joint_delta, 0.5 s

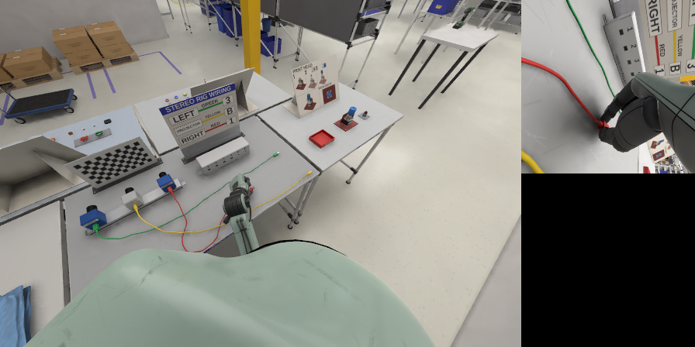R joints -54 -7 126 -19 -71 -26, 416 326 21, 54 -19 -82, 38 92 4, 0, tips 17 44 148, 24 70 151, 8 52 80, -13 49 71. Torso joints 657. Base. Head 34 54. Camera 90 40 748, 49 33 -81, 55 -83 0

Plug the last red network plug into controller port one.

R531528543624458353500t506510498i499486495m500502495r500501496 B500500500
